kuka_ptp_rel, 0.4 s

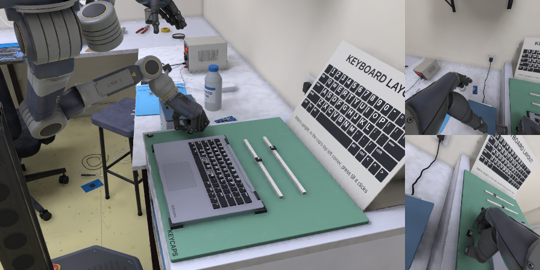R joints 80 -35 -94 98 -61 -72 45, 427 -65 13, 0 0 -100, 82 -57 0, 13, tips 17 27 107, 17 66 108, 7 44 74, -10 40 66, -22 39 60. L joints -62 84 71 127 -54 -94 -20, 451 138 283, 16 -48 -86, -91 -41 6, 96, tips 15 12 123, 21 -106 124, 4 -106 125, -13 -107 122, -28 -104 102. Torso joints 663. Base. Camera 46 -962 607, 36 77 -53, 90 -43 0

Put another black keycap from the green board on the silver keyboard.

R: PTP_REL {A1 -0.30, A2 0.43, A3 0.54, A4 -0.74, A5 0.23, A6 0.66, A7 0.74}
R: GRIP(12.4)
